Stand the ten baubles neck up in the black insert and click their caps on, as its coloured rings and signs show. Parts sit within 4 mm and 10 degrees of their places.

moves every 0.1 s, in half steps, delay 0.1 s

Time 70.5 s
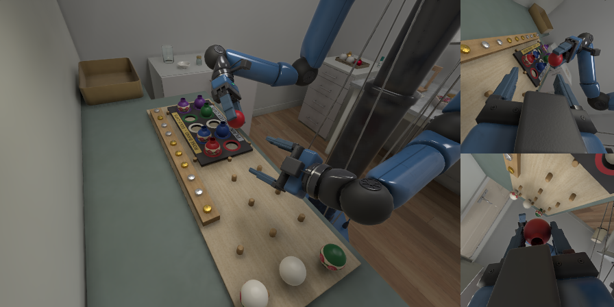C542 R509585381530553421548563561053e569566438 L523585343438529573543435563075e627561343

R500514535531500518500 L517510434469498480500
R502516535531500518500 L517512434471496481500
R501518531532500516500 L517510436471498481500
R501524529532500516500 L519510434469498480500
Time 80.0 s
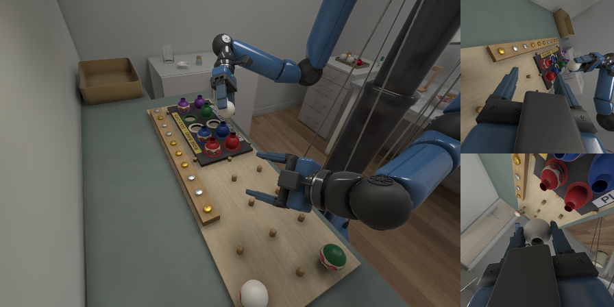C542 R501587398507564424543567560053e575567440 L518587328434546559522437574075e623559339

R479512561534506514500 L497510424474492475500
R479514561534506512500 L496512426472490475500
R480514559535504510500 L497512424472490475500
R480516559537502510500 L497510424474490475500
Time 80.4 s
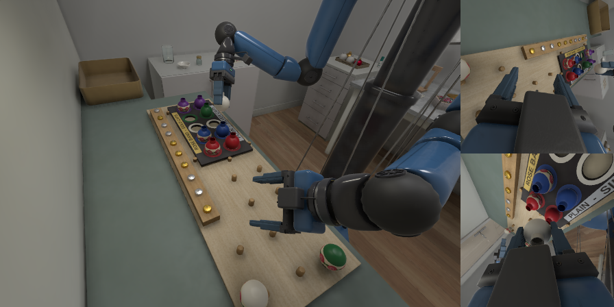C542 R497590412497582442540554574053e574566440 L517589311441569543506451587075e617555334

R482522558537500508500 L497510424474490475500
R483528554537498506500 L498514427472490475500
R483534550537498506500 L498518427472490475500
R486540544535496506500 L498526429472490475500
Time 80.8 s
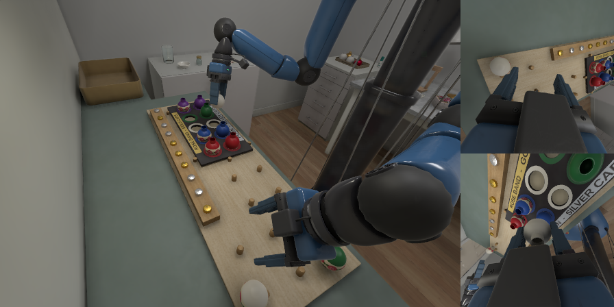C542 R492595424492594468537533587053e573566440 L517592294454586523491470595075e609549328

R490548537535494506500 L497534433474492475500
R493552527535494506500 L499542447474492477500
R495552517534494506500 L499548459475492479500
R498540510526494504500 L500542476482494485500
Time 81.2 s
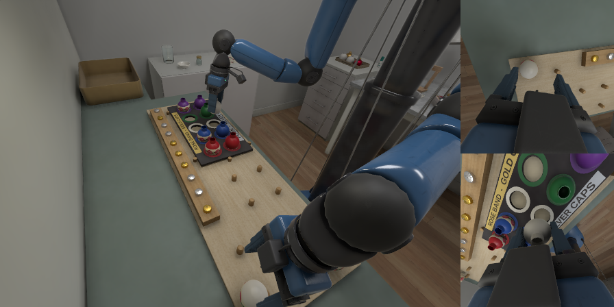C542 R490606432489599494532510594053e574566440 L516601281470595502481492598075e601542324

R502528502516496503500 L501530492490496490500
R502514500508498501500 L502516500495498495500
L500504500
hold
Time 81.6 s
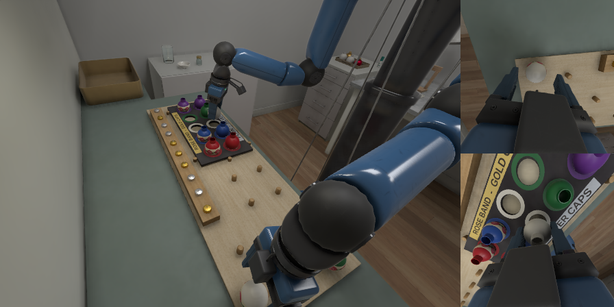C542 R490611432487599504529500596053e576567439 L516607279476597495478500598075e597538324

hold
R500510500 L500508500
R500522500 L502518500
R500530500 L502528500
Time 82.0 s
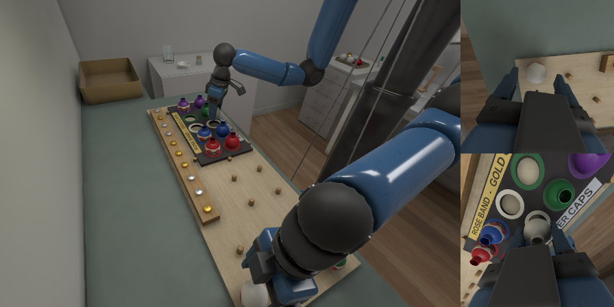C542 R490613432487599504529500596053e576567439 L516608279476597495478500598075e597538324

R500532500 L502534500
R500526500 L502534500
R500518500 L500532500
R500512500 L500524500
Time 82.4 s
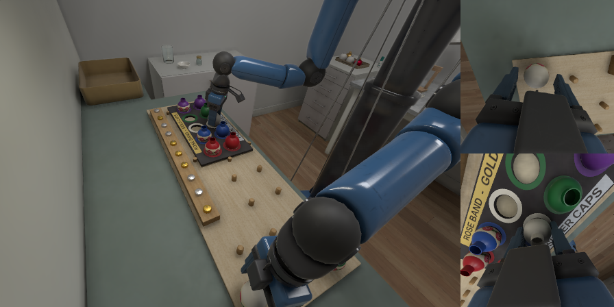C542 R490619432487599504529500596053e577567439 L517615279476597495478500598075e595536323

R502506500 L500516500
L500506500
hold
hold
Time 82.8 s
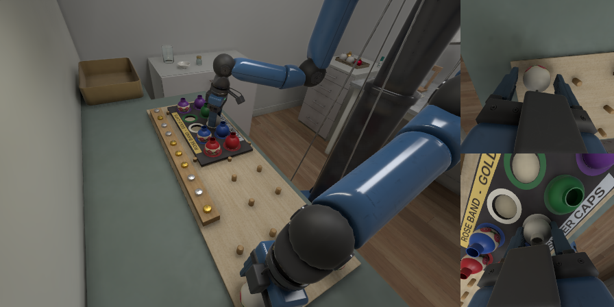C542 R490621432487599504529500596053e577567439 L516619279476597495478500598075e594533322

R500500500500500500522 L500500500500500500472
hold
hold
hold
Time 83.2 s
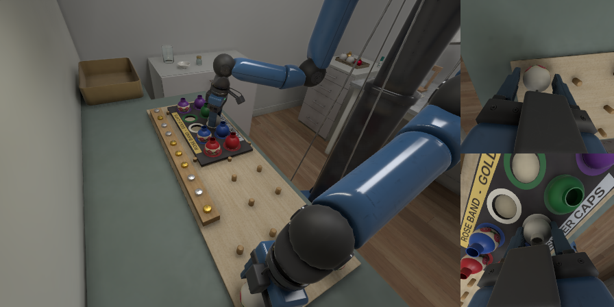C542 R490621432487599504529500596053e577567439 L516619279476597495478500598060e594533322

hold
hold
R500498500 L500498500500500500494
R500486500 L500486500
R500470500498502500500 L500470500
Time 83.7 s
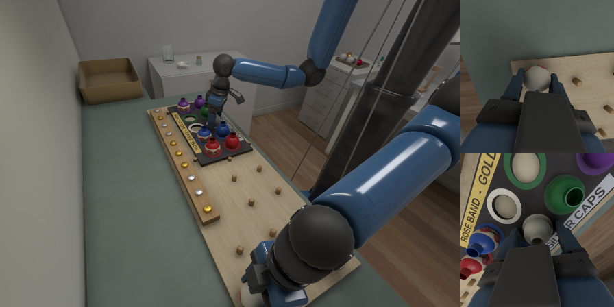C542 R490621432487599504529500596075e577567439 L516619279476597495478500598052e594533322

R502456500492502499500 L502452502503500505500
R502446498484504497500 L501436504510502510500
R504442490476506496500 L500428512518506515500
R505442483468506495500 L498424522525510523500
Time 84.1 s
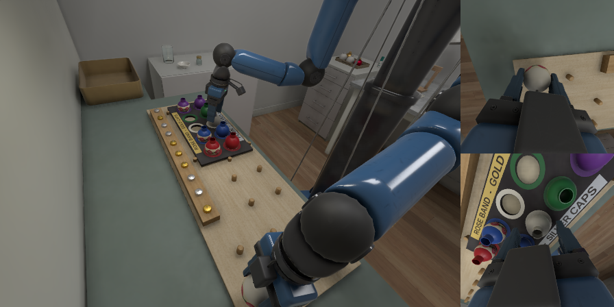C542 R490612432488599498531506595075e576567439 L516609279473596498479496598052e598539323

R509448473465506494500 L501434539528510525500
R512454464465506494500 L501444555528510525500
R514460454465504494500 L501456567526510525500
R515464450463502494500 L501466575526510525500
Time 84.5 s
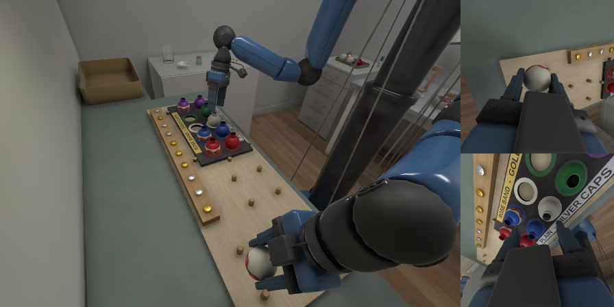C542 R492600426491596473536528589075e574566440 L517594287457588519488474596052e606545324

R517470446463502494500 L502478580528510525500
R518474442463500492500 L502486582528510525500
R518478440463498490500 L502490582528510525500
R520482441465496490500 L502492582528510525500
